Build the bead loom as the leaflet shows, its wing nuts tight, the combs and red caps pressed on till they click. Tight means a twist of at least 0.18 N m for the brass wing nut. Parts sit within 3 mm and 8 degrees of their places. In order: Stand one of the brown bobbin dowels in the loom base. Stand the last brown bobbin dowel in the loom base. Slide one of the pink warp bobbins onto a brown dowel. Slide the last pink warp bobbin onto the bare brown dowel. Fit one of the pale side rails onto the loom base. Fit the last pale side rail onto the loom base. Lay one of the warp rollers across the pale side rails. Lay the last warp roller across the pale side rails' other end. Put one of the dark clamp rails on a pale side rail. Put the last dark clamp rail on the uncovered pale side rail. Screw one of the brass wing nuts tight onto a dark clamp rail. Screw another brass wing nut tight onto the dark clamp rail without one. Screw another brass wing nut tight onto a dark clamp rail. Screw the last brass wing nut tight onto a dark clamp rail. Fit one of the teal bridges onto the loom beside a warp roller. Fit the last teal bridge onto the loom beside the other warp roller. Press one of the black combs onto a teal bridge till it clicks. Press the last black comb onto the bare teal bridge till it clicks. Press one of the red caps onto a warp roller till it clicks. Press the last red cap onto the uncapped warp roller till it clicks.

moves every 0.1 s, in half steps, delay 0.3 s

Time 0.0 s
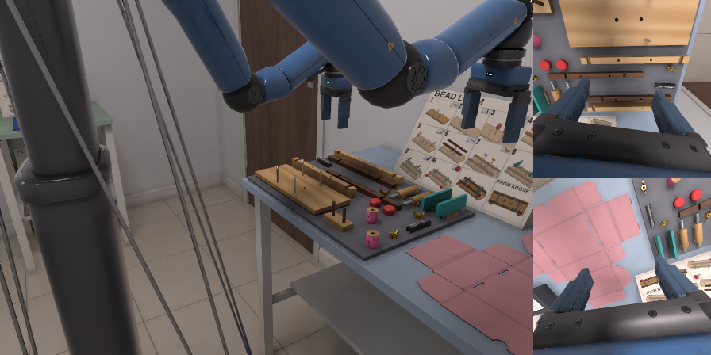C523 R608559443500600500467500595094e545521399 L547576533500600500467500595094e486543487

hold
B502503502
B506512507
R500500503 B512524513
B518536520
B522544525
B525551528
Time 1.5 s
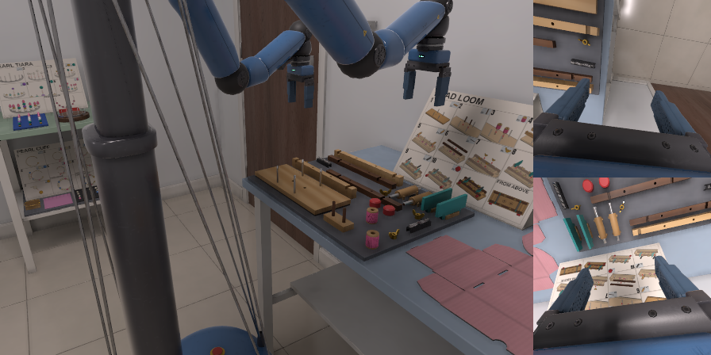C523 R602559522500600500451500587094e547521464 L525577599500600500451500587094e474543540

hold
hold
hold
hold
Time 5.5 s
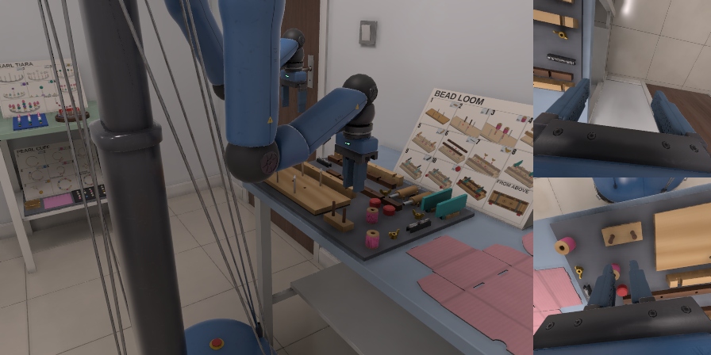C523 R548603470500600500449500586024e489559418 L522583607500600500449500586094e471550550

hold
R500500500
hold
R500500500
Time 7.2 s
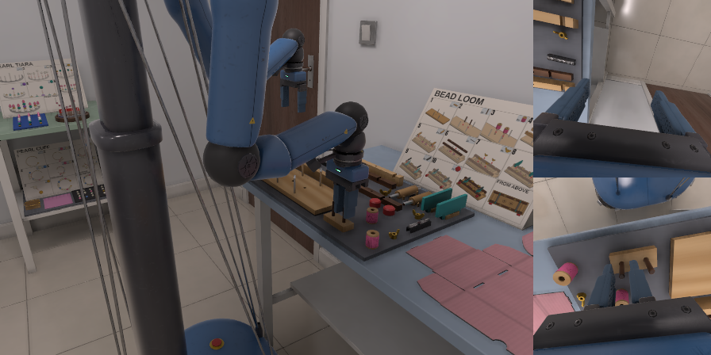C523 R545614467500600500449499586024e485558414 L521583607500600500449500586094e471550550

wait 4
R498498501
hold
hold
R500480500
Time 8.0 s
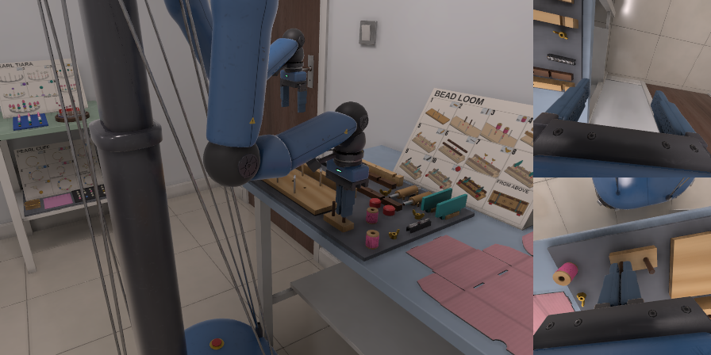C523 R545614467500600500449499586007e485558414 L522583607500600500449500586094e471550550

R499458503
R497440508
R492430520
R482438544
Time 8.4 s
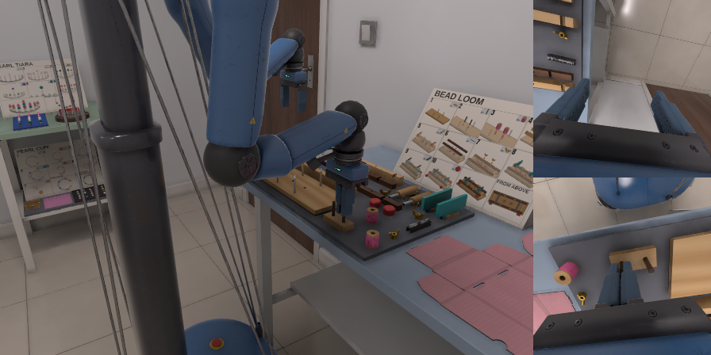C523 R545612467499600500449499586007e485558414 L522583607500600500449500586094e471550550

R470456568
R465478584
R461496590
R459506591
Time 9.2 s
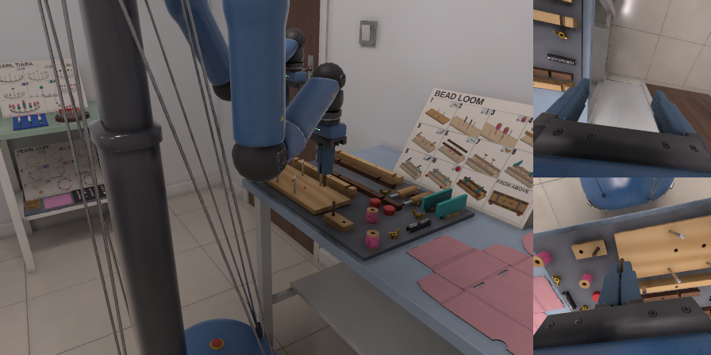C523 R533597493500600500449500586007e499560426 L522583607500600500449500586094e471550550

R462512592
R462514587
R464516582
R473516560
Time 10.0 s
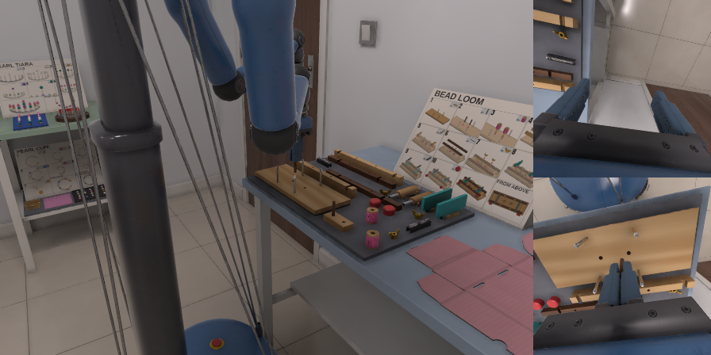C523 R518603528500600500449500586007e503556451 L521583607500600500449500586094e471550550

hold
R500502500
R500512500
R499522498
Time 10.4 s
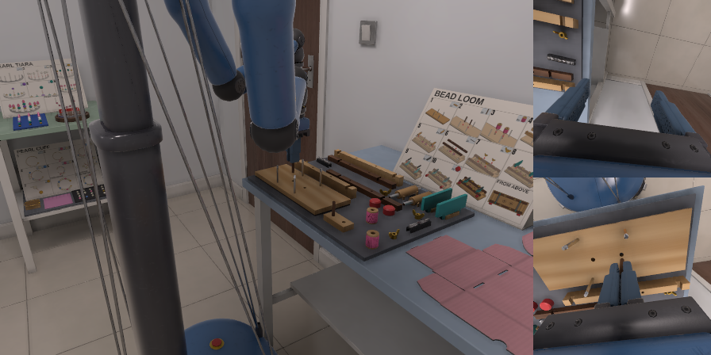C523 R517603530499600500449499586007e503556452 L522583607500600500449500586094e471550550

R499526498
R499524498
R500518500
R500514500
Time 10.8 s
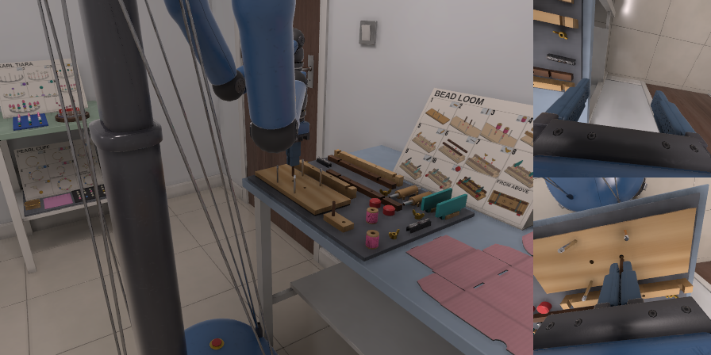C523 R517608530499600500449500586007e503556451 L522583607500600500449500586094e471550550

hold
hold
hold
R501502497
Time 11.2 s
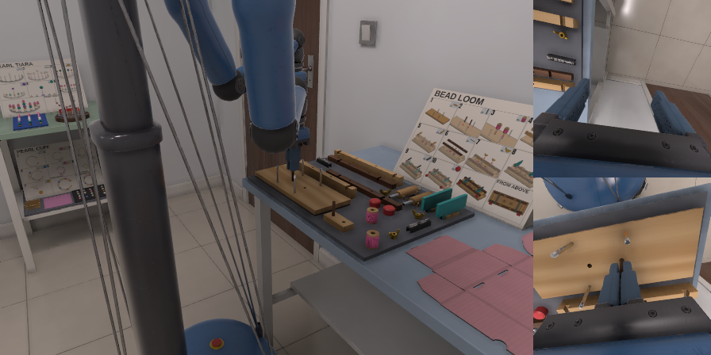C523 R517610530500600500449500586007e503556451 L521583607500600500449500586094e471550550

hold
R500500496
R500500496
hold
R499500498499500498500
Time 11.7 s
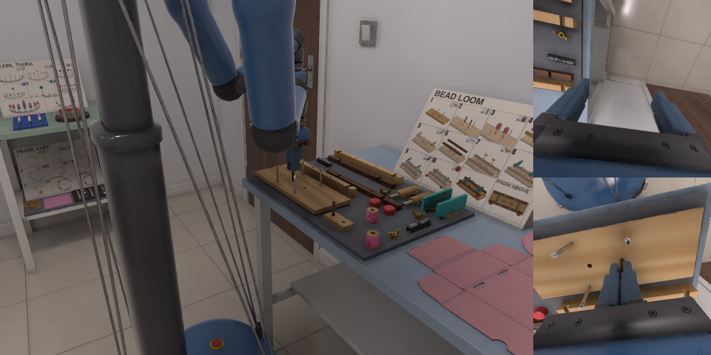C523 R517610529500600500449499586007e503557450 L522583607500600500449500586094e471550550

R498502501
R499502503
hold
R500500500
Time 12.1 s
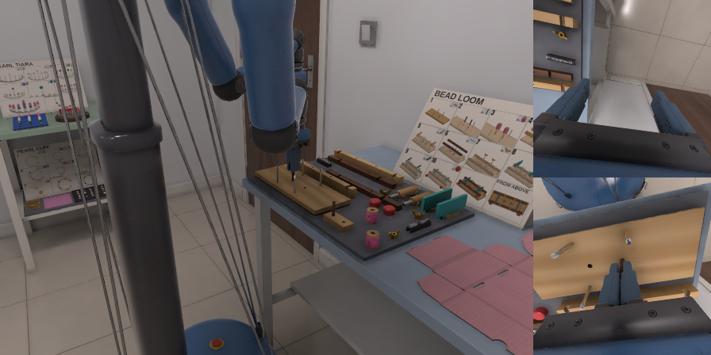C523 R517610529500600501449499586007e503557450 L521583607500600500449500586094e471550550

R500500500
hold
R500500500
R500506500
R500510500
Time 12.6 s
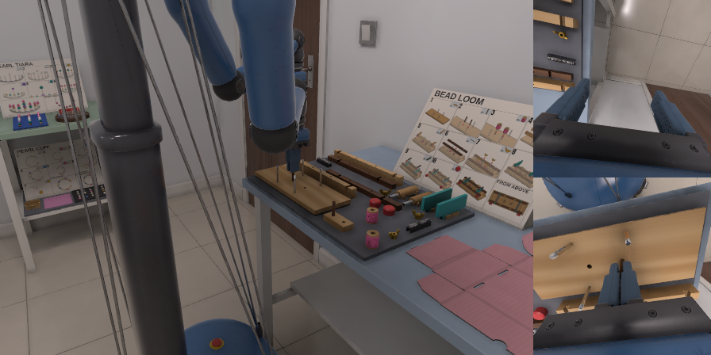C523 R517611530500600500449500586007e503557451 L522583607500600500449500586094e471550550

R500512500
R500510500
hold
hold
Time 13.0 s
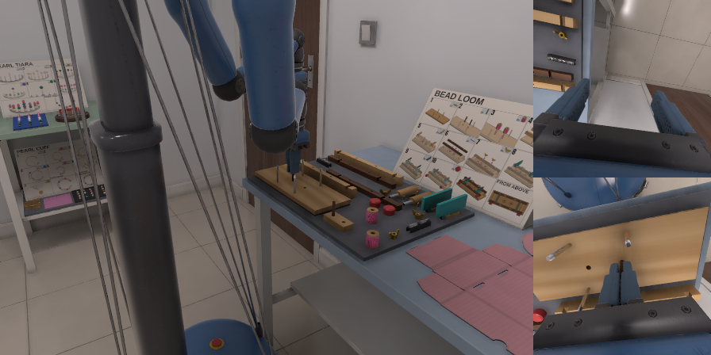C523 R517613530500600500449500586007e503557451 L522583607500600500449500586094e471550550

R500502500500500500517
R500500500
hold
R500496500
R501478497
R503456492
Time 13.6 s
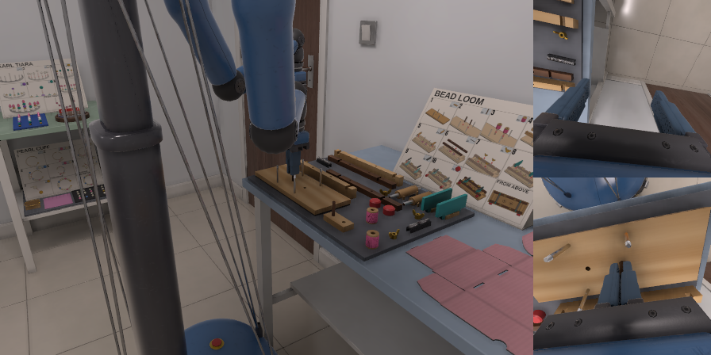C523 R517613530500600500449500586007e503557451 L522583607500600500449500586094e471550550

R512442470
R522440445
R531460421
R537484407
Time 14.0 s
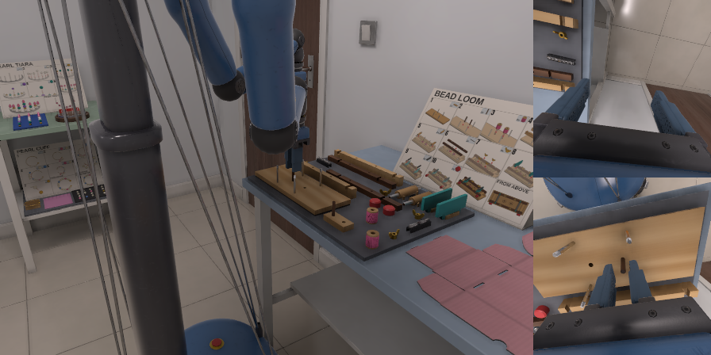C523 R518606528500600501449500586024e503557449 L522583607500600500449500586094e471550550

R538504399
R540514399
R540518399
R539518401
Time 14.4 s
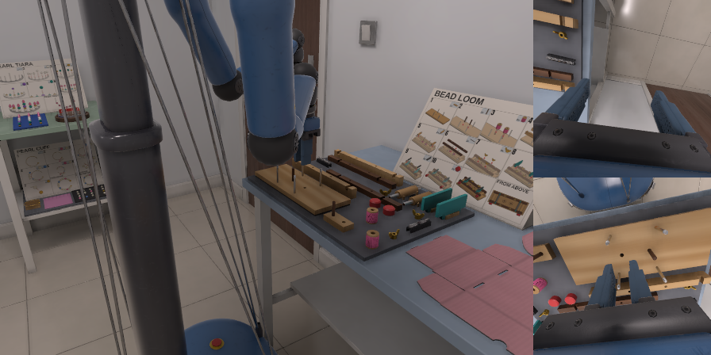C523 R524599513500600501449499586024e502559438 L522583607500600500449500586094e471550550

R538520404
R536522409497502499500
R528524429
R517522456
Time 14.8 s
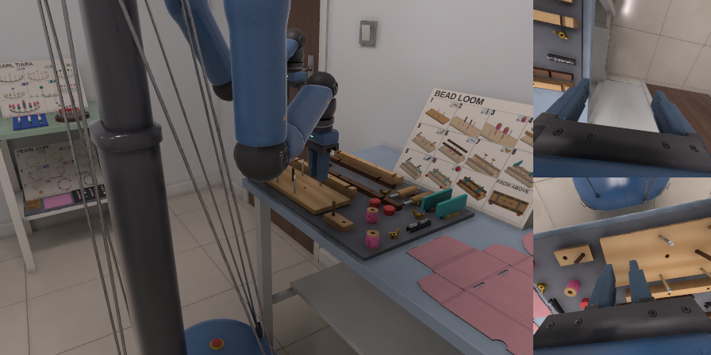C523 R533602491500600501449499586024e496560421 L522583607500600500449500586094e471550550

R507514479
R503504492
hold
R500500500500500500500
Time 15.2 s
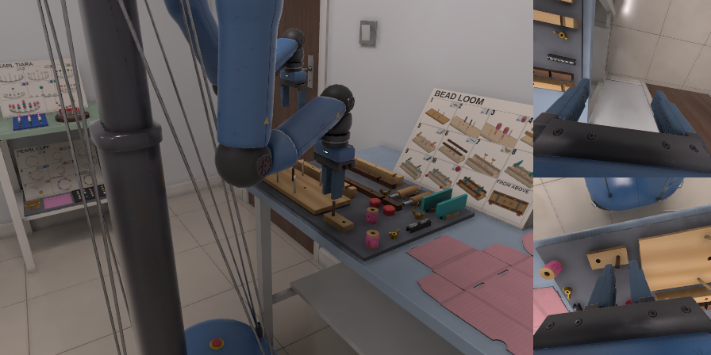C523 R539608475500600500450500586024e489559414 L522583607500600500449500586094e471550550

R500502500
R502514499
R502526499
R502528499
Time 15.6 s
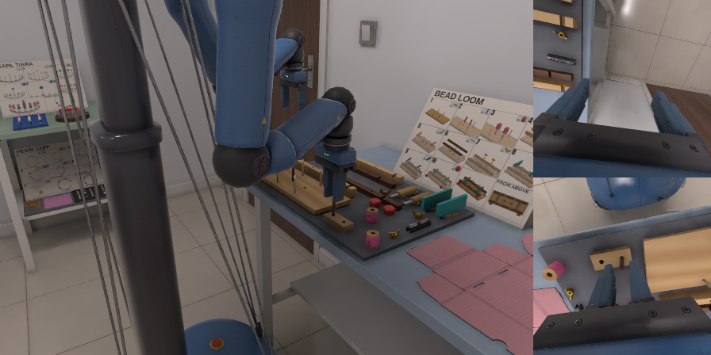C523 R539608475500600500449500586024e488559414 L522583607500600500449500586094e471550550

R500526500
R500516500
hold
hold
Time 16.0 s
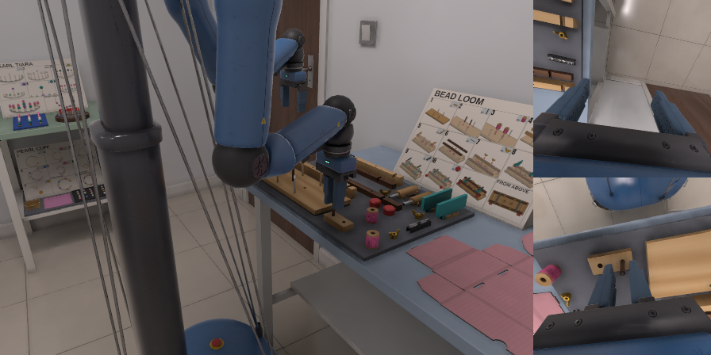C523 R540613475500600500449500586024e488559414 L522583607500600500449500586094e471550550

R500500500500500500476
hold
hold
hold
hold
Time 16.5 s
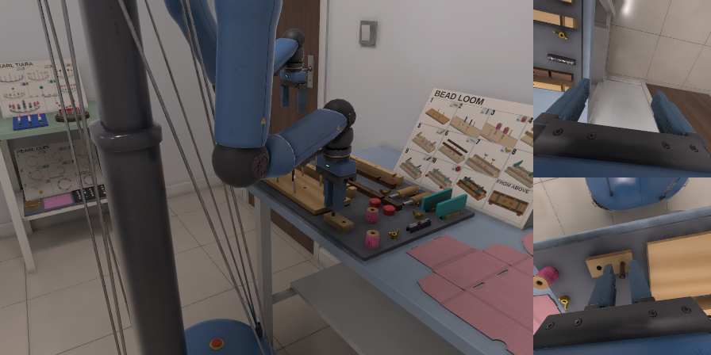C523 R540615475500600500449500586016e488559414 L522583607500600500449500586094e471550550

hold
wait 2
R500480500
R498462501
R498458505
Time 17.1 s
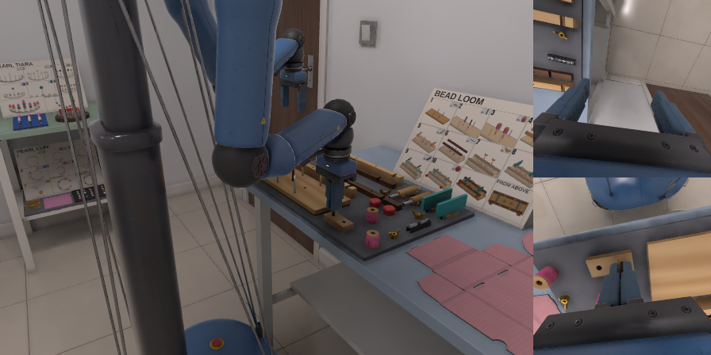C523 R540614475500600500449500586007e488559414 L522583607500600500449500586094e471550550

R495462513
R487470537
R479480563
R472486580
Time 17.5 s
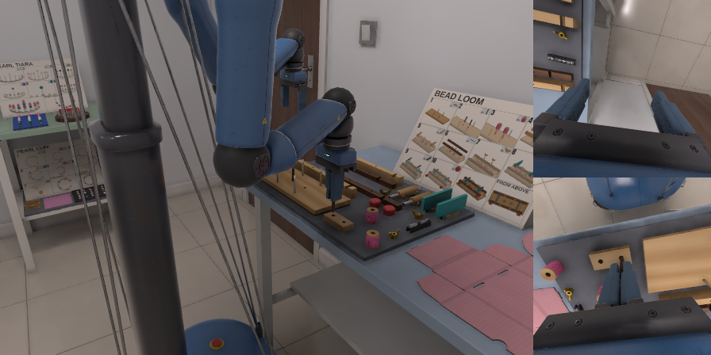C523 R539607476500600500450500586007e489559414 L522583607500600500449500586094e471550550

R469490588
R468494589
R469496588
R470498585
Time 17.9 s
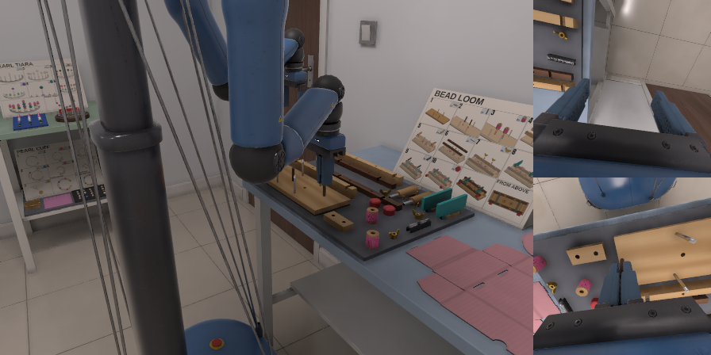C523 R534603490500600499449501586007e495560420 L522583607500600500449500586094e471550550

R472502580
R480508559
R487510537
R494506516
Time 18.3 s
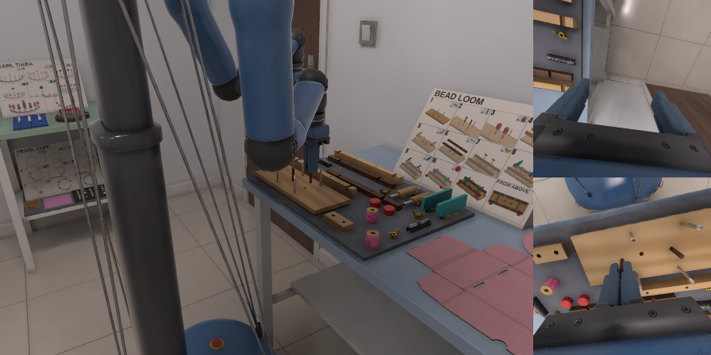C523 R527602512500600499449501586007e502559437 L522583607500600500449500586094e471550550

hold
R500500500
hold
R500502500
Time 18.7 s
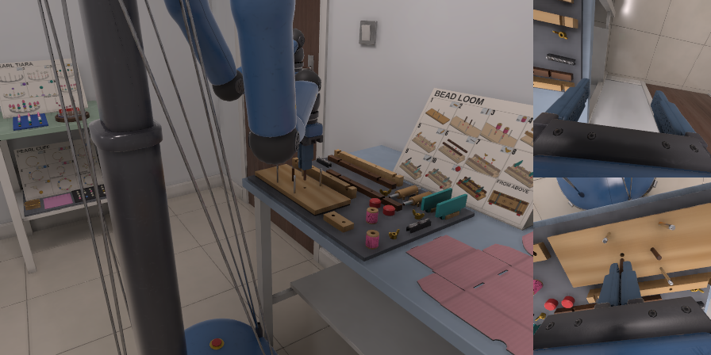C523 R525604517500600500450500586007e503559441 L522583607500600500449500586094e471550550

R500510500
R499520498
R499526498502500499500
R500524500
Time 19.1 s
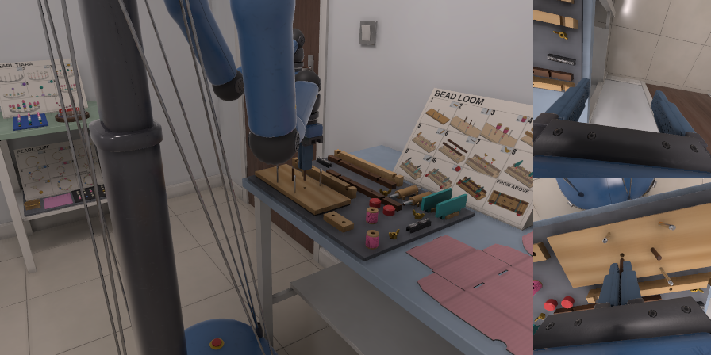C523 R525604517500600500449500586007e503559441 L522583607500600500449500586094e471550550

R499518498
R500512500
R500506500
R500502500
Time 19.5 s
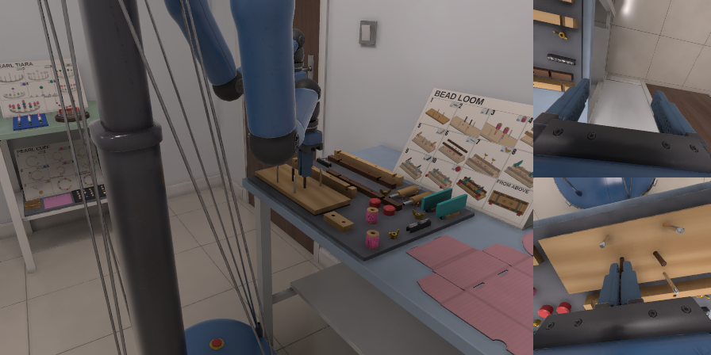C523 R525610517500600501450500586007e503559440 L522583607500600500449500586094e471550550

hold
hold
R500506500
R500512500
R500512500
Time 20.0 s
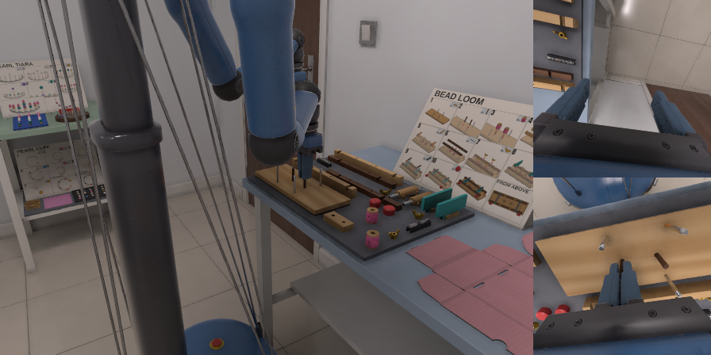C523 R525611517500600501449500586007e503559440 L522583607500600500449500586094e471550550

R500508500
R500504500
R500504500
hold
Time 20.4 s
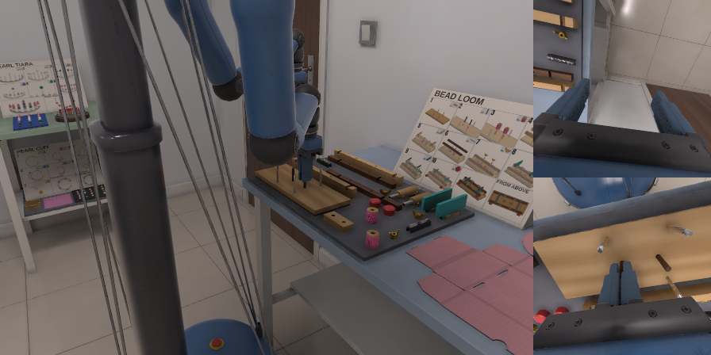C523 R525613517500600501450500586007e503559440 L522583607500600500449500586094e471550550

hold
R500502500500500500517
R500500500
hold
R500496500
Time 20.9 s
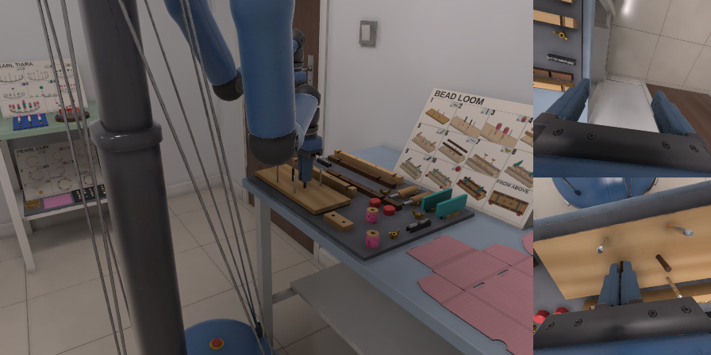C523 R525613517500600501450500586007e503559440 L521583607500600500449500586094e471550550

R503480496
R508462489500500500518
R525456470
R543462450
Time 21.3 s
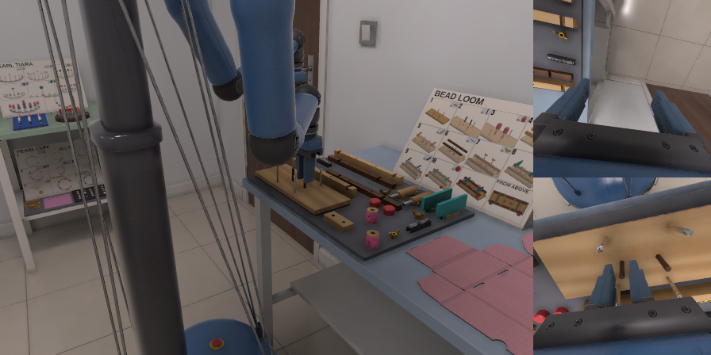C523 R525612516500600501449500586024e503559439 L522583607500600500449500586094e471550550

R557480435
R565498424
R566510421
R567516423
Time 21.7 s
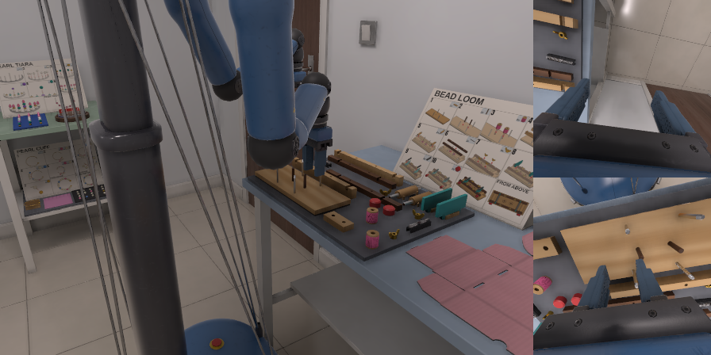C523 R534604507500600501449499586042e502560434 L521583607500600500449500586094e471550550

R565518424
R565518424
R564520427
R560522431497500499500
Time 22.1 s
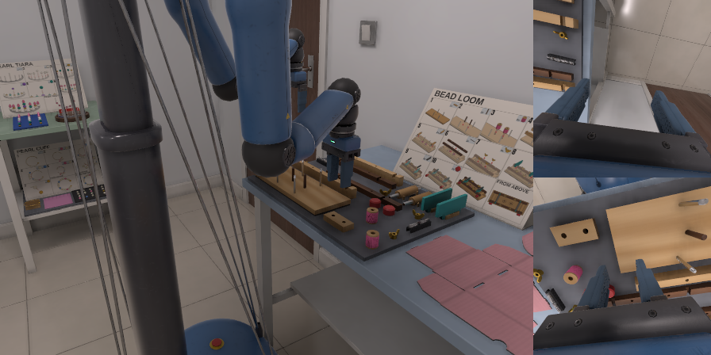C523 R549607489500600501449499586042e499560427 L522583607500600500449500586094e471550550

R545522447
R531520467
R515512484
R505504496
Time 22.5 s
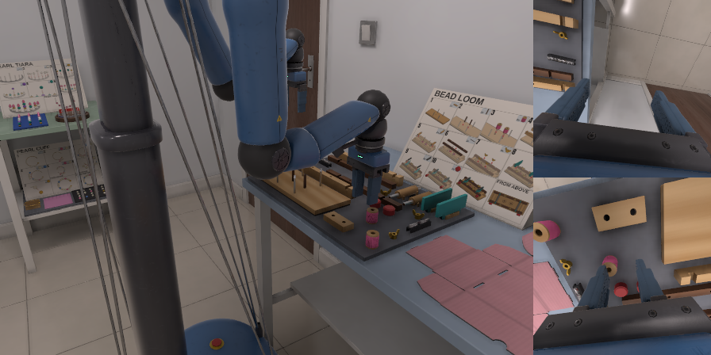C523 R561611475500600501449499586042e498560426 L522583607500600500449500586094e471550550

hold
hold
R501514502500498500500
R503528501
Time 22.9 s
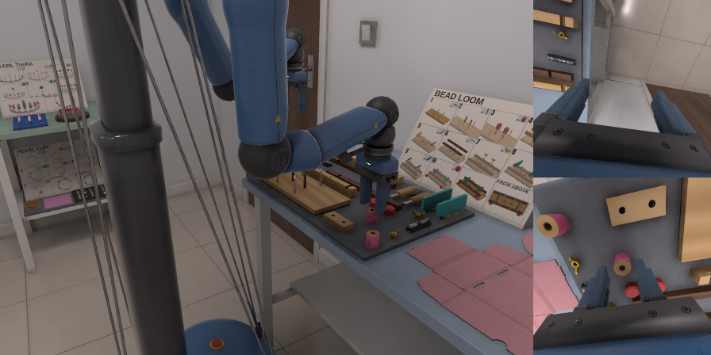C523 R563613473500600500449500586042e499560426 L522583607500600500449500586094e471550550

R500532500
R500528500
R500518500
hold
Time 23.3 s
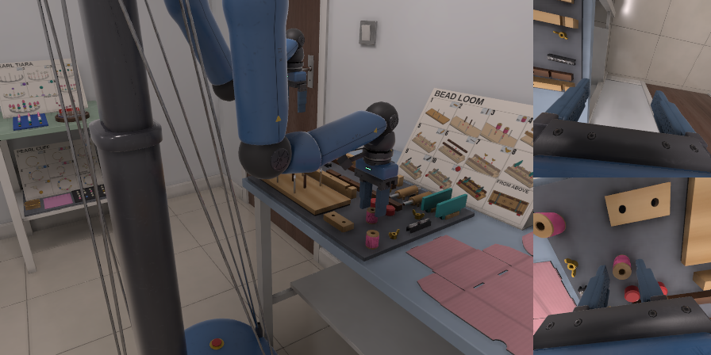C523 R563618473500600500449500586042e499560426 L522583607500600500449500586094e471550550

hold
R500498500500500500460
R500500500500500500460
R500500500500500500460
R498500501500500500461
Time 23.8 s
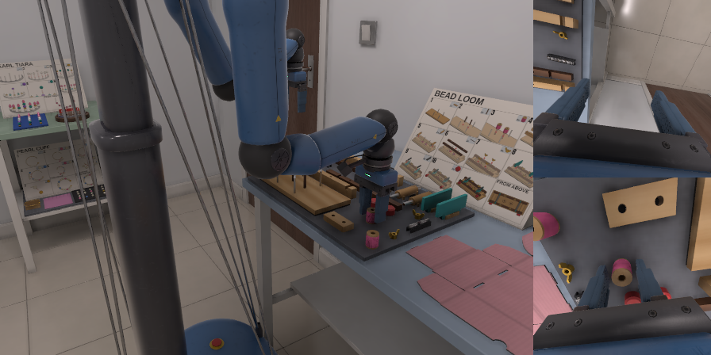C523 R563620473500600500449500586042e499560426 L522583607500600500449500586094e471550550

hold
R500498500
hold
hold
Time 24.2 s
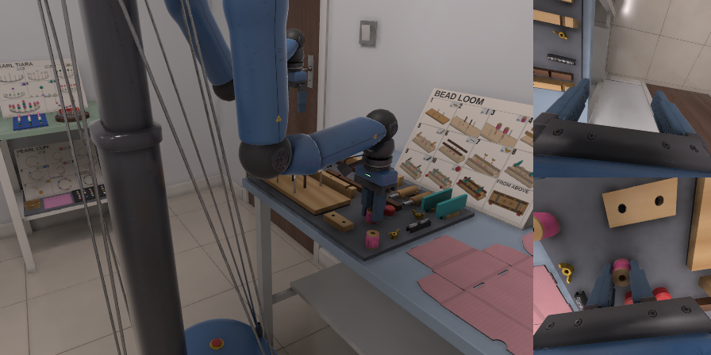C523 R563620473500600500449500586026e499560426 L522583607500600500449500586094e471550550

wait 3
R493484508
R483468519
R465464542
R448466563
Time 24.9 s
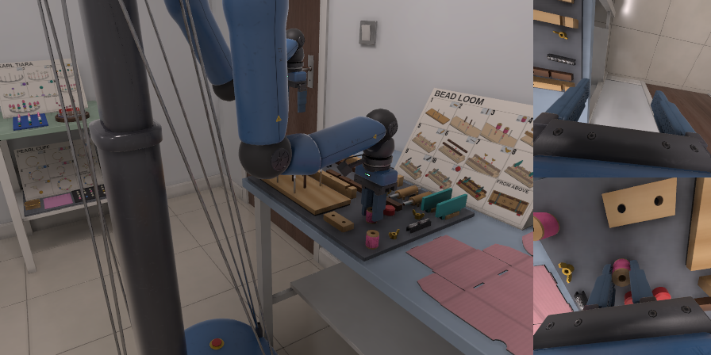C523 R563620474500600500449500586026e499560426 L522583607500600500449500586094e471550550

R438468574
R435470578
R435472581
R435474581
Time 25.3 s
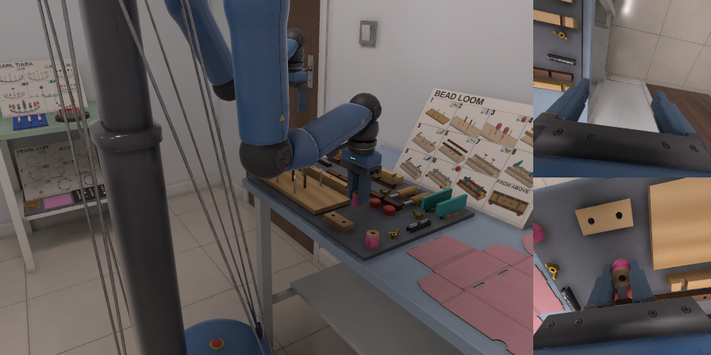C523 R554612484501600500449501586026e499560426 L522583607500600500449500586094e471550550

R434476579
R435474581
R434474583
R435478581
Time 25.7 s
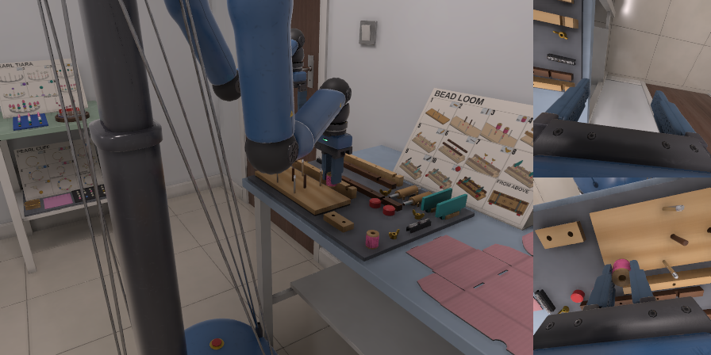C523 R540606502501600500449501586026e502560431 L522583607500600500449500586094e471550550

R435484578
R440492573
R459508553
R476518529
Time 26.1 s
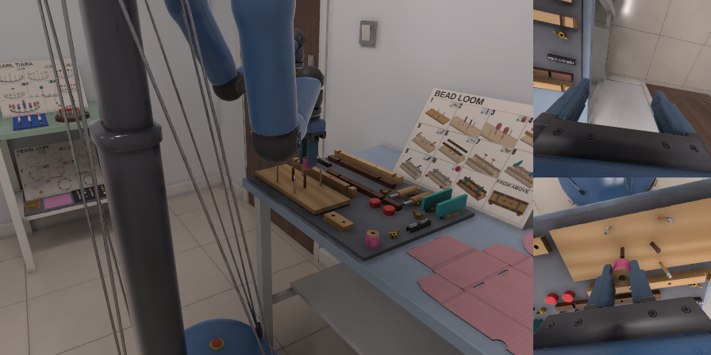C523 R524601522500600499449501586026e504558446 L522583607500600500449500586094e471550550

R490514511
hold
hold
hold
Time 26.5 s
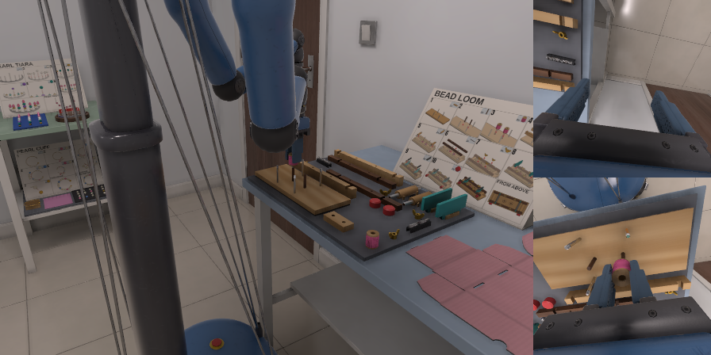C523 R517603530500600500449500586026e503556452 L521583607500600500449500586094e471550550

R500506500
R502512499
R502514499
R499512498
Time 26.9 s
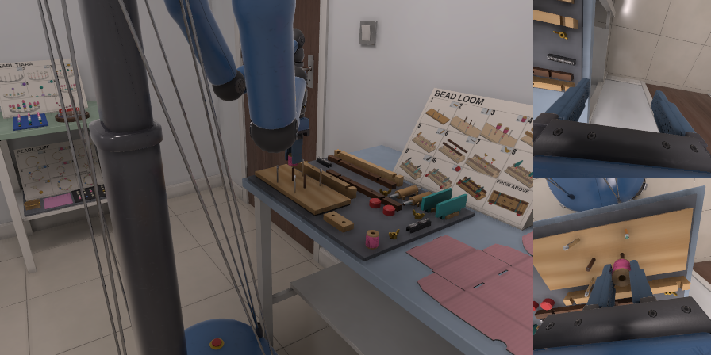C523 R517603530500600500449500586026e503556452 L522583607500600500449500586094e471550550

R499508498
hold
hold
hold
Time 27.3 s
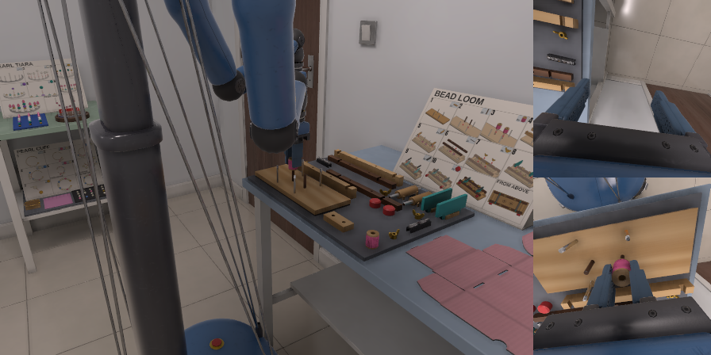C523 R517607529500600500449500586026e503556451 L522583607500600500449500586094e471550550

R500514500
R500528500
R500536500
R500536500
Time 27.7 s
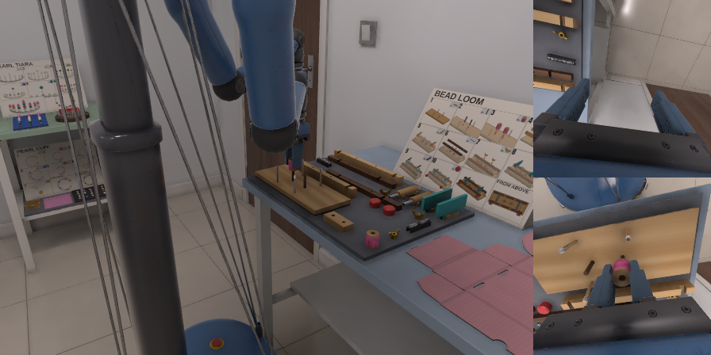C523 R517607529500600500449500586026e503556451 L522583607500600500449500586094e471550550

R500526500
R499516498
hold
R500502500
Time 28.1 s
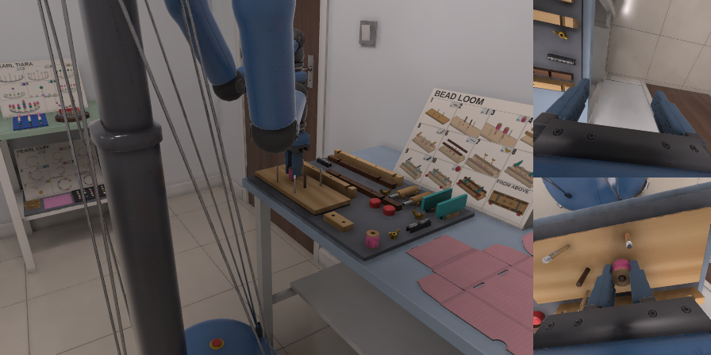C523 R517615529500600500449500586026e503556451 L522583607500600500449500586094e471550550

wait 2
R500502500500500500516
R500500500
hold
R500496500
R500478500
